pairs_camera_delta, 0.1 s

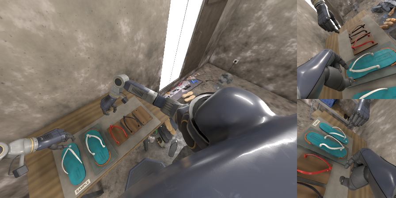R -242 87 641, -4 63 78, -85 38 -35, 12, tips 15 27 124, 15 66 125, 7 43 74, -10 40 66, -21 40 59. L -424 235 528, 2 58 81, -63 64 -44, 13, tips 15 -27 124, 15 -67 126, 6 -43 74, -10 -40 66, -21 -39 59. Base. Camera 1575, 0 -61 -79

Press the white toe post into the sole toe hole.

done
